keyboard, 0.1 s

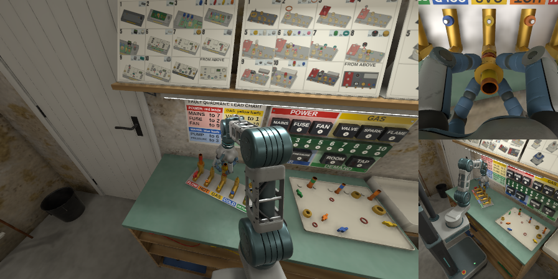R 87 609 537, 0 100 0, -29 0 96, 35, tips 0 -27 157, 28 0 156, 0 27 157, -26 0 157. Base. Camera 736, 0 61 79, 100 0 0

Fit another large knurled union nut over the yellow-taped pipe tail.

> f8 x15
